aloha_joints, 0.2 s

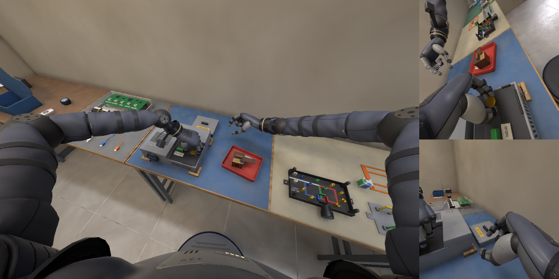R joints 93 33 -134 78 53 29 80, 618 -71 135, -6 71 -70, 83 43 36, 16, tips 15 25 125, 15 69 126, 7 43 74, -10 40 66, -21 39 60. L joints 82 43 -105 94 113 -43 -54, 499 113 80, 0 0 -100, -2 100 0, 17, tips 16 -30 124, 24 -63 125, 6 -62 125, -10 -42 56, -22 -42 51. Torso joints 774. Base. Head 4 50. Camera 127 6 631, 64 5 -77, 7 -100 0
[1.428, 0.753, -1.829, 1.638, 1.976, -0.755, -0.936, 0.18, 0.016, -0.030, 0.124, 0.024, -0.063, 0.125, 0.006, -0.062, 0.125, -0.010, -0.042, 0.056, -0.022, -0.042, 0.051, 1.618, 0.584, -2.339, 1.358, 0.922, 0.498, 1.392, 0.17, 0.015, 0.025, 0.125, 0.015, 0.069, 0.126, 0.007, 0.043, 0.074, -0.010, 0.040, 0.066, -0.021, 0.039, 0.060, 0.774, 0.000, 0.000, 0.000, 0.073, 0.876]

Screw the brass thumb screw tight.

[1.366, 0.652, -1.719, 1.451, 2.100, -1.079, -1.393, 0.02, 0.016, -0.044, 0.120, 0.023, -0.056, 0.123, 0.006, -0.056, 0.123, -0.010, -0.042, 0.057, -0.022, -0.042, 0.051, 1.618, 0.582, -2.339, 1.357, 0.922, 0.499, 1.393, 0.17, 0.015, 0.025, 0.125, 0.015, 0.069, 0.126, 0.007, 0.044, 0.074, -0.010, 0.040, 0.066, -0.021, 0.039, 0.060, 0.774, 0.000, 0.000, 0.000, 0.073, 0.876]
